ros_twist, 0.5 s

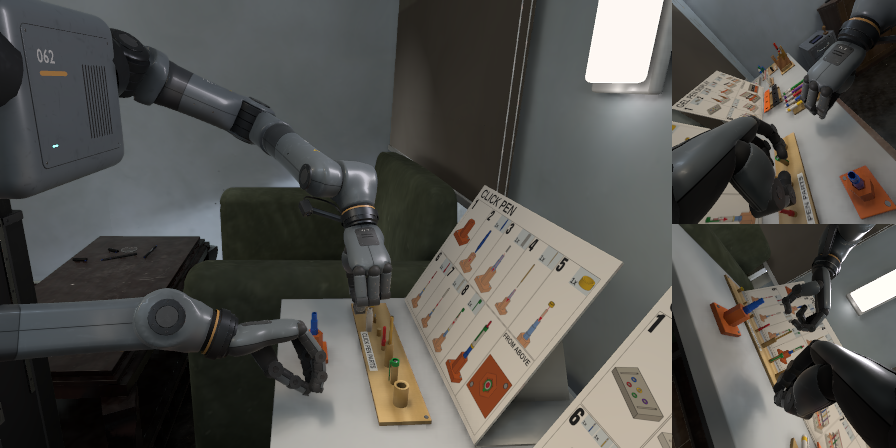R 469 -121 52, 56 -14 -82, 74 52 42, 0, tips 16 41 123, 24 52 124, 6 50 124, -13 51 121. L 547 6 107, 2 -4 -100, -26 96 -5, 6, tips 17 -30 108, 25 -62 109, 6 -44 75, -13 -40 67. Base. Camera 503 -678 466, 0 95 -30, 100 1 3

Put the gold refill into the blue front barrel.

right_twist: {linear: {x: 0.000, y: 0.000, z: 0.000}, angular: {x: 0.00, y: 0.00, z: 0.00}}
right_gripper: {position: 0.000}
right_thumb: {thumb_x: 0.000, thumb_y: 0.000, thumb_z: 0.000}
right_index: {index_x: 0.000, index_y: 0.000, index_z: 0.000}
right_middle: {middle_x: 0.000, middle_y: 0.000, middle_z: 0.000}
right_ring: {ring_x: 0.000, ring_y: 0.000, ring_z: 0.000}
left_twist: {linear: {x: 0.101, y: -0.027, z: -0.003}, angular: {x: 0.05, y: 0.04, z: 0.29}}
left_gripper: {position: 0.006}
left_thumb: {thumb_x: 0.000, thumb_y: 0.000, thumb_z: 0.000}
left_index: {index_x: 0.000, index_y: 0.000, index_z: 0.000}
left_middle: {middle_x: 0.000, middle_y: 0.000, middle_z: 0.000}
left_ring: {ring_x: 0.000, ring_y: 0.000, ring_z: 0.000}
cmd_vel: {linear: {x: 0.000, y: 0.000}, angular: {z: 0.000}}
